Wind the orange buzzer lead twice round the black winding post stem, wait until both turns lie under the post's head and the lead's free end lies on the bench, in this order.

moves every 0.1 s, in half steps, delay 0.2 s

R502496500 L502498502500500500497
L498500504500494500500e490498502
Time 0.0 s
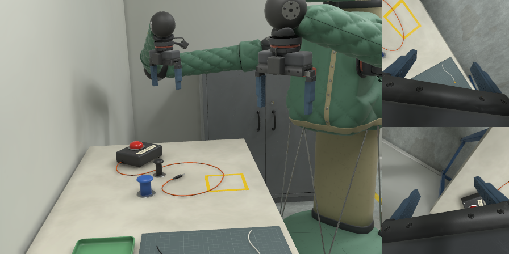C516 R472576626500600500573500431110e456574739 L547564484500600500573500431110e664555501

L492502508500484500492e488482502
L480506516502468500500e486462504
L468512527502452500489e478444506
L457520535504436498500e468436511
L449524541506424498488e454456511
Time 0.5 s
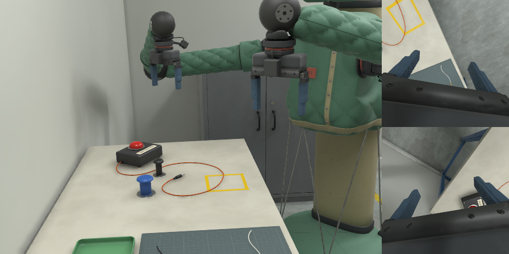C516 R472576626500600500573500431110e456574739 L542566487501600501587500450088e663546502

L443530545508414500500e446490509
R504498500 L441534545510412502489
L441536545510414502500
L441536547512412504489
L443536545512414508500
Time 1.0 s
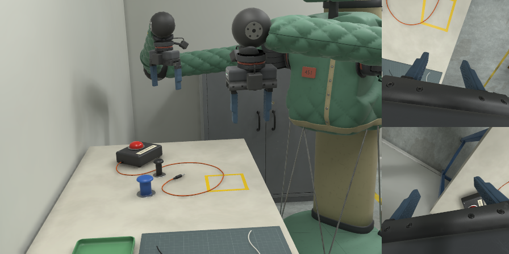C516 R472576626500600500573500431110e456574739 L527575499498600509597499526065e652542504

L445538545510414510489
L445540545508414512500e472522504
L441542547508412514491
L443542543506416516500
L443544543504416518500
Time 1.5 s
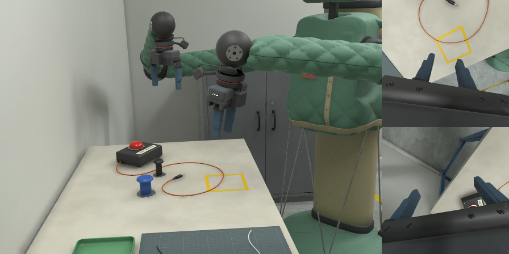C516 R472576626500600500573500431110e456575739 L510587512481598510546500589034e647547505

L445546545502414518500
L447544543500418518500
L447544541496422518500
L449544539494426516500
L457540535494434514500
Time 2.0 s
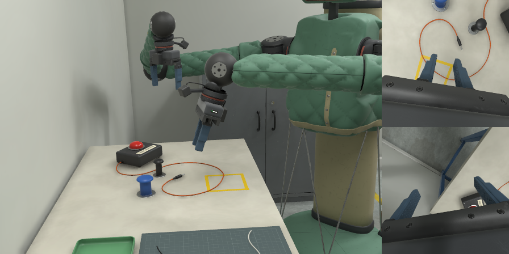C516 R472576626500600500573500431110e456574739 L494600523465593489471501596034e638551507

L466532529494446512500
L474522520494458510500
L484514512494472506500
L492508508496484502500
L500500504
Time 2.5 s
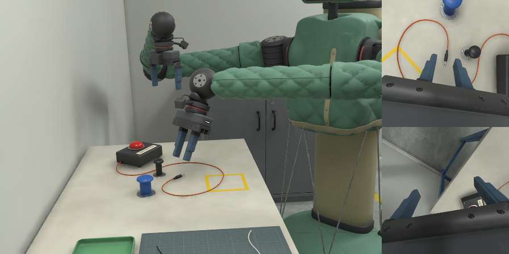C516 R472576626500600500573500431110e456574739 L485609530466589468431500572034e625552512

hold
hold
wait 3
L504496500
L506494500
hold
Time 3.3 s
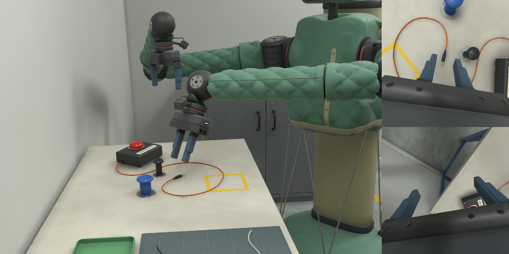C516 R472576626500600500573500431110e456574739 L484609531467588467429500571034e624552512

hold
hold
L500514498
L498530494
L496540492500502500500
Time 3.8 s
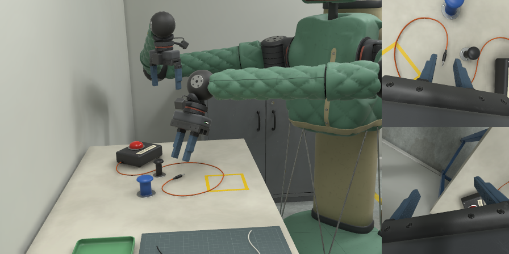C516 R472576626500600500573500431110e456574739 L485610530467588467429500571034e624553512

L496542492500504502500
L496538494
L498526496500502500500
L500510498
hold
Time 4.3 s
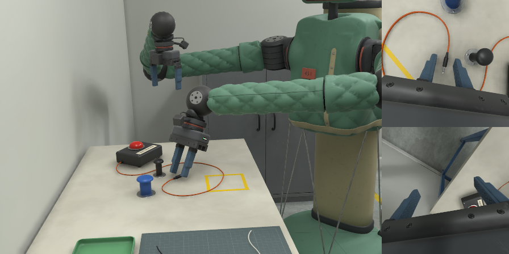C516 R472576626500600500573500431110e456574739 L483621529466588468431500572034e623559512

hold
L504498500500500500466
hold
hold
hold
hold
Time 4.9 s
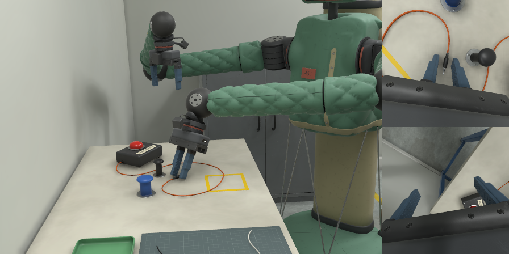C516 R472576626500600500573500431110e456574739 L483621529466588468431500572008e623559512

L502498500
hold
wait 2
L498484492504490496500
L492470484510478492500
L478464474514476490500
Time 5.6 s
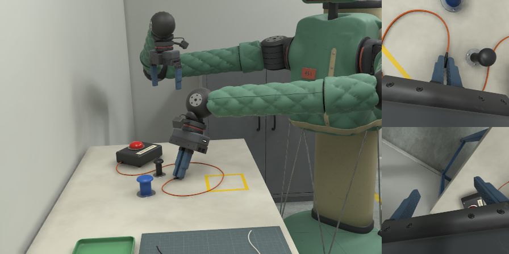C516 R472576626500600500573500431110e456574739 L483620528469589468429500570007e622559513

L461466465514476490500
L445476471514476490500
L434484485516476490500
L430492505516476490500
L432494521518474490500
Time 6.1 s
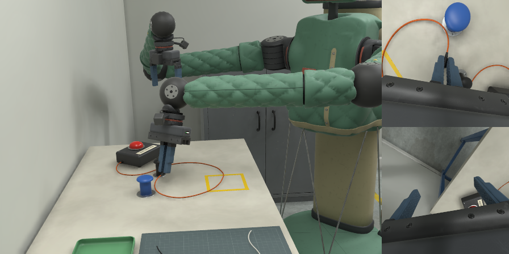C516 R472576626500600500573500431110e456574739 L470614521485596476415500552007e605557522

L443496543518474492500
L453496561520472494500
L473496574520472494500
L495496580522472496500
L523498576526474496500
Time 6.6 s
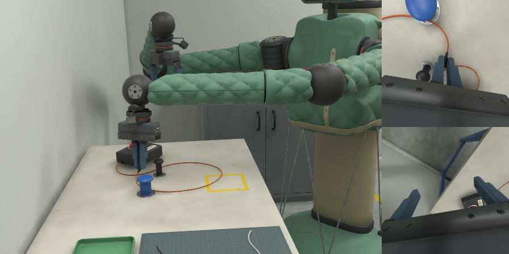C516 R472576626500600500573500431110e456574738 L456614534498600492404500529007e585559538

L543498567526476496500
L559496555522486496500
L569496539516496498500
L578498519512502498500
L580498497510504498500
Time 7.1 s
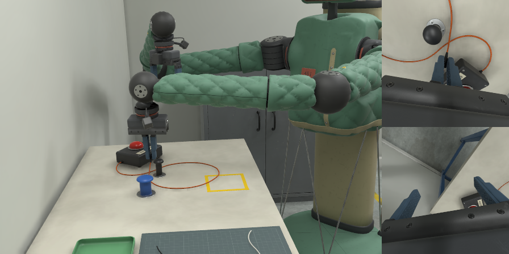C516 R472576626500600500573500431110e456574738 L467614550501599511401500512007e593565531

L572496473510504498500
L563498453510504498500
L547498437510504498500
L529498429510504500500
L507496426510504500500
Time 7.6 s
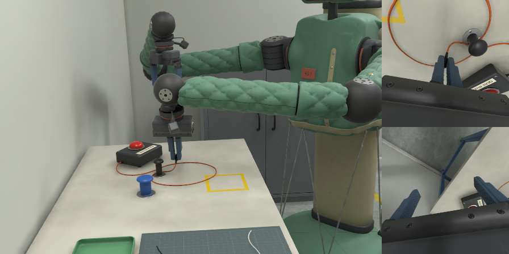C516 R473576626500600500573500431110e456574739 L484614541503598520401500516007e608569520

L489496426508502498500
L467494437506502498500
R502496502 L449494447506504500500
L437492465506504502500
L430492483504502504500
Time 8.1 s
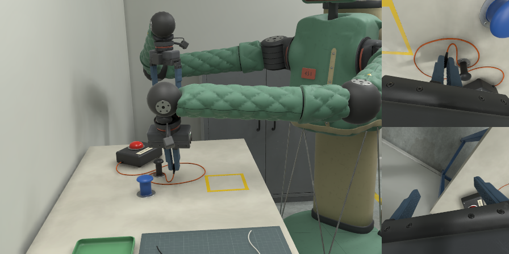C516 R472576626500600500573500431110e456574739 L478613523506596528402500519007e601568525

R504496500 L426492507498504510500
L431494529494504514500
L441494547494504512500
R504496500 L457496561
L477496574502502498500
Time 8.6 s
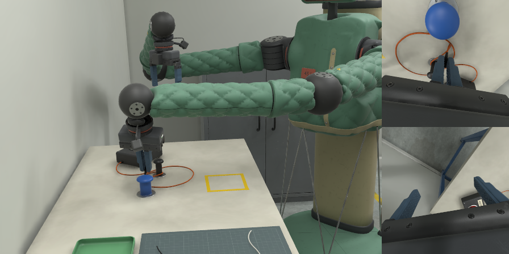C516 R472576626500600500573500431110e456574739 L459612526500596529403493522007e583565539

L499496578508504490500
L523496576508504488500
L543498567506504490500
L561498553504504494500
L571496539
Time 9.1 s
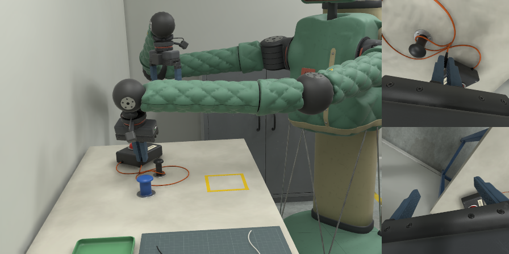C516 R472576626500600500573500431110e456574738 L460612546507595531403499525007e583567539

L576496521504502498500
L580496509504506498500
L582496495502514500500
L582498485500520500500
L582498489498528500500
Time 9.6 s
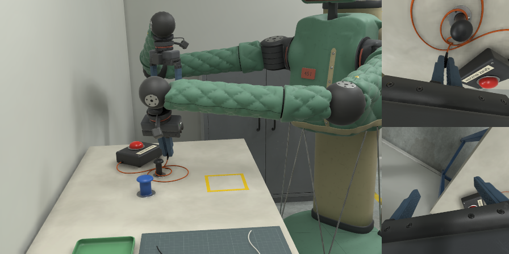C516 R472576626500600500573500431110e456574739 L480612551510594532405500531007e601571525

L580498501496534500500
R502496502 L580496513496536502500
L582496523496536502500
L588496524494538504500e552482473
L594498520494538504500e556460471
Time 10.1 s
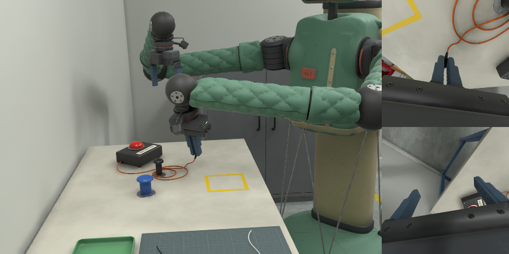C516 R472576626500600500573500431110e456574739 L501612552517595524419500558007e616571516

Re500500492 L598498510494536504500
L598500502494536506500
R502496498 L600498494496536508500
L598498486496536506500
L592500480496536506500
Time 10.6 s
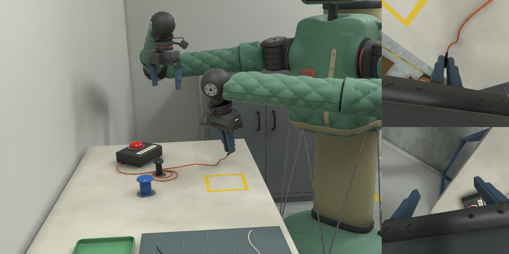C516 R472576626500600500573500431110e456574739 L527613554517598512444500583007e638565507

L586500474496538508500
L579498469496536508500
L579498463496536508500
L573500461498536508500
L571500455500538508500e584502495
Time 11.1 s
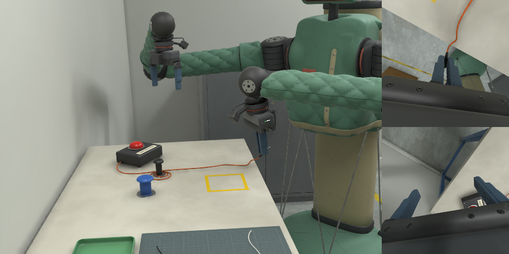C516 R472576626500600500573500431110e456574739 L550613546512599503475500597007e662566501

L571500443500538506500e590498496
L571500435500536508500
L567504427500536508500
L559500425500534508500
L551500433500530506500
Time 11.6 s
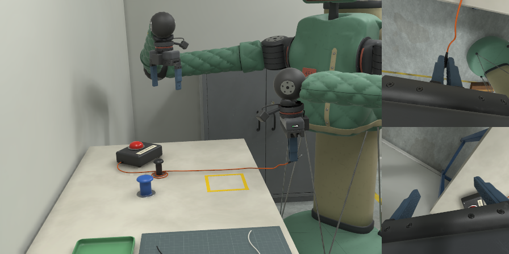C516 R472576626500600500573500431110e456574739 L569614530505600500511500599007e688566501

L543500441500526506500
R502496502 L529498455500518504500
L519498470500512502500
L512498488
L504498498500502500500
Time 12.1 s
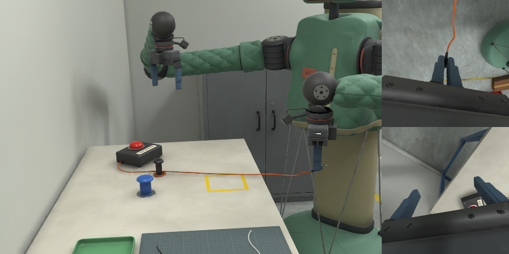C516 R473576626500600500573500431110e456574739 L578615516500600500531500595007e703566503

hold
L502498502
hold
hold
hold
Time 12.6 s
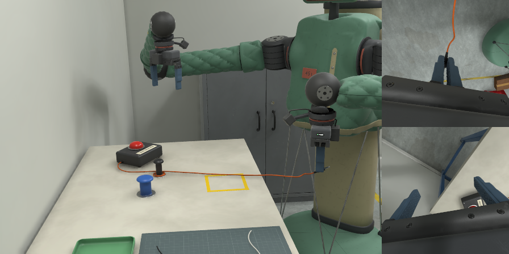C516 R473576626500600500573500431110e456574739 L579615515500600500532500595007e704567503

L500498502
hold
L500496502
hold
hold
L502498502
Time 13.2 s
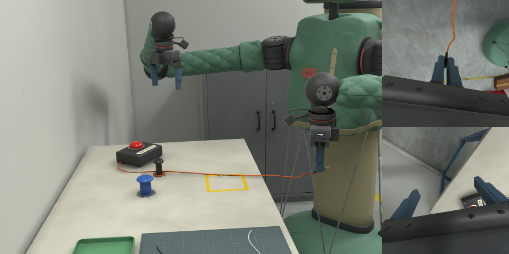C516 R472576626500600500573500431110e456574739 L578615515500600500532500595007e704567503

L504498492500506500500
L508498476500518500500e500498500
L509498460500526500500e502494500
L511498448500532500500
L509496444500536500500
R502496500 L503494444500538502500
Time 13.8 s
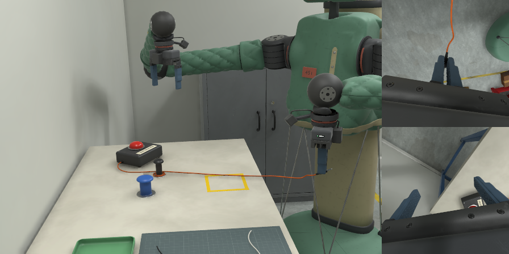C516 R473576626500600500573500431110e456574739 L580615509501600500546500589007e706566503

L497496448498538500500
L491496452498538500500
L483496456500538500500
L479498460500536500500
L473498462498536500500
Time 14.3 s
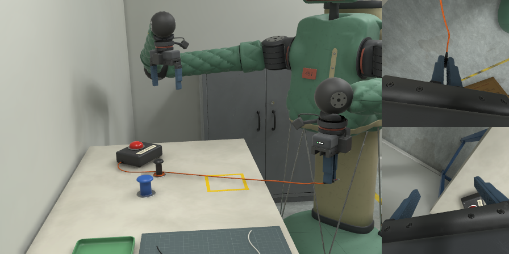C516 R473576626500600500573500431110e456574739 L578615494500600500575500567007e704566503

L467496463498538500500
L463496465500538500500
L461496467500536500500
L459498467498538500500e442496493
L457496469498538502500
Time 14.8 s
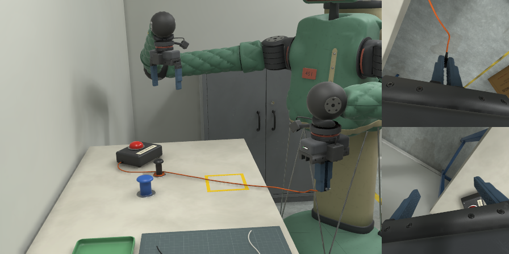C516 R473576626500600500573500431110e456574739 L570615484501600501593499537007e693566501

L455496469500536502500
L453498469500536500500
L451496469498538500500
L451494469498538500500
L451494471498538500500
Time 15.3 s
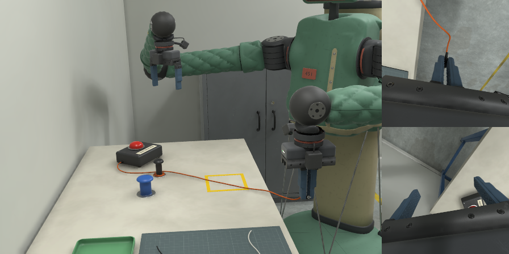C516 R473576626500600500573500431110e456574739 L557615474500600500600500502007e679565501

L452494477500538502500
L450494483502538500500
L450496489504536498500
L450498495508534498500
L454500499512532496500
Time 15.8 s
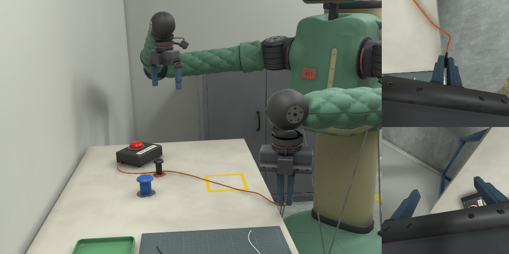C516 R473576626500600500573500431110e456574739 L543614468501600502594500466007e663564501

L456504505516530492500
L454506509518530488500
L454512513518526486500
L452518519518520486500
L460522521516514486500
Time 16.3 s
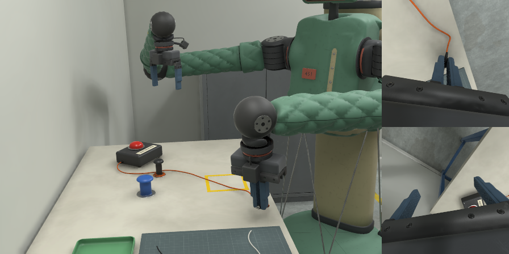C516 R472576626500600500573500431110e456574739 L529616468511598515580500440007e640565506

L470518517512508490500
L484510508508504494500
L496502504
hold
hold
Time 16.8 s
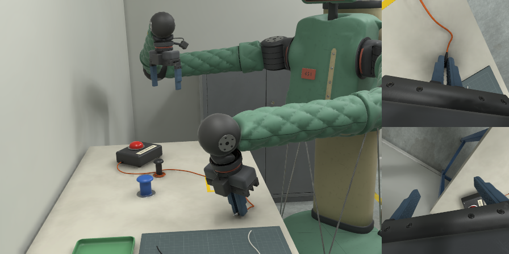C516 R472576626500600500573500431110e456574739 L520621472523594525574500432007e624567512

hold
L502498502500500500527
hold
hold
hold
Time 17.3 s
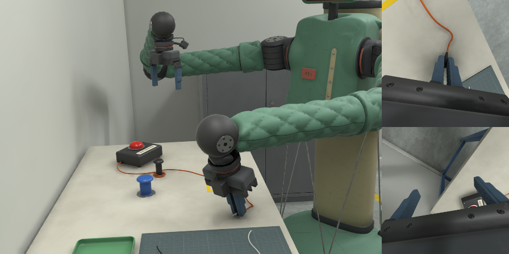C516 R472576626500600500573500431110e456574739 L520621472523594525574500432009e624567512

hold
hold
L502490500498500502500
L502476500496500504500
L504458500494500504500
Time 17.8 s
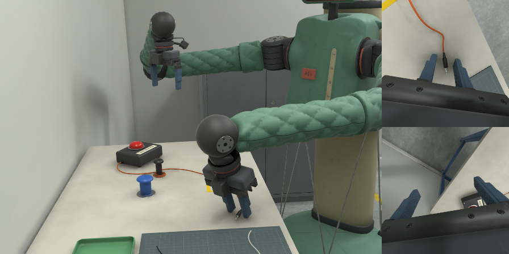C516 R472576626500600500573500431110e456574739 L520621472523594524574500432034e625567512

L504442502492500506500
L510434506490496510500
L518428512484488514500
L526424516482482516500
L532428521482482514500
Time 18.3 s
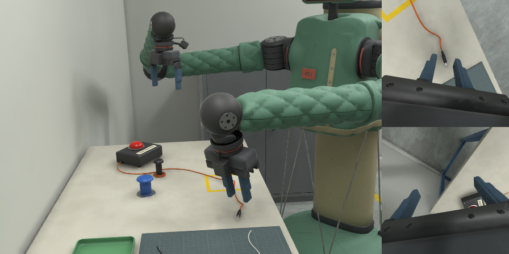C516 R472576626500600500573500431110e456574739 L521608473516597517575499434034e635560508

L534436523484484512500
L530448521486486510500
L524462518490488508500
L518474512494492506500
L514482508496496504500e502492498
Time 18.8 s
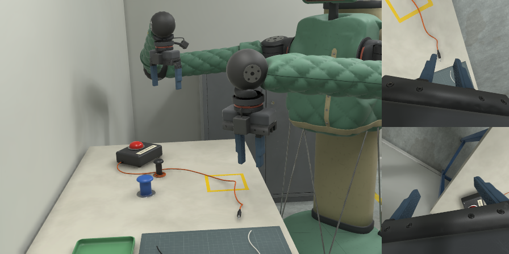C516 R472576626500600500573500431110e456574739 L529591479502600502584499446034e652554503

Re500506488
R502496502
hold
hold
L504496500
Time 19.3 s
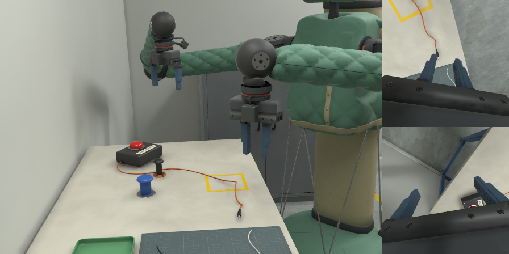C516 R472576626500600500573500431110e456574739 L531589480500600500586500449034e655553503

hold
R504496500 L504496498
L504496498
hold
hold
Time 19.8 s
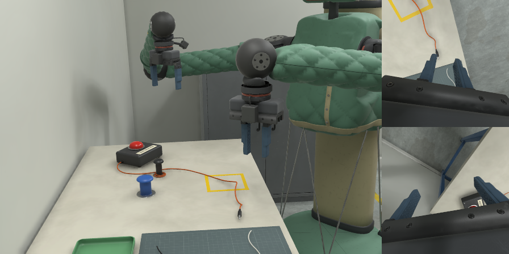C516 R472576626500600500573500431110e456574739 L531588479500600500586500449034e655552503

hold
hold
hold
hold
hold
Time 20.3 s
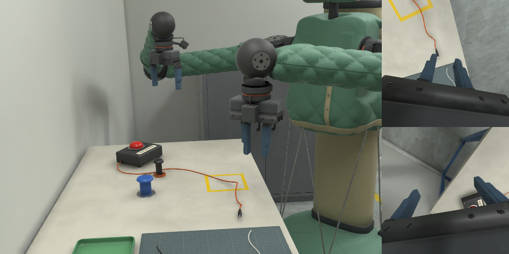C516 R472576626500600500573500431110e456574739 L531588479500600500586500449034e655552503

hold
hold
hold
hold
hold
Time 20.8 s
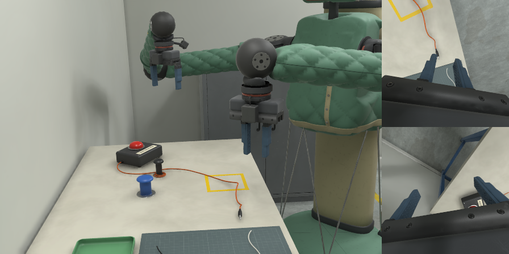C516 R472576626500600500573500431110e456574739 L531588479500600500586500449034e655552503

hold
hold
hold
hold
hold
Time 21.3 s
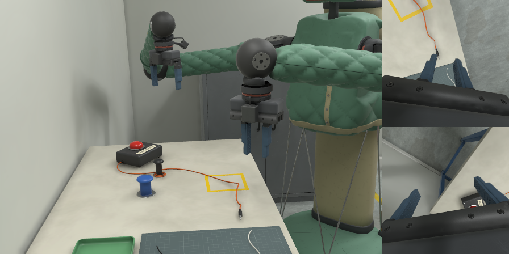C516 R472576626500600500573500431110e456574739 L531588479500600500586500449034e655552503

hold
hold
hold
hold
hold
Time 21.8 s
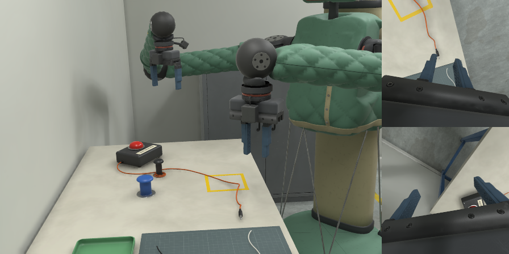C516 R472576626500600500573500431110e456574739 L531588479500600500586500449034e655552503

hold
hold
hold
hold
hold
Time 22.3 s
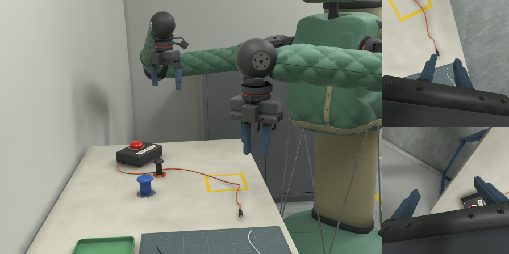C516 R472576626500600500573500431110e456574739 L531588479500600500586500449034e655552503

hold
hold
hold
hold
hold
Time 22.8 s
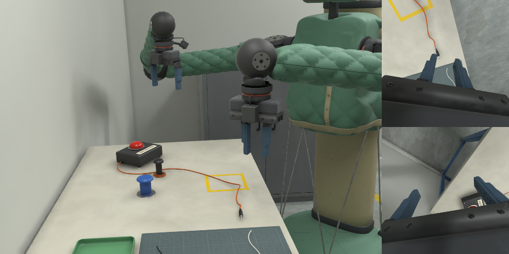C516 R472576626500600500573500431110e456574739 L531588479500600500586500449034e655552503

hold
hold
hold
hold
hold
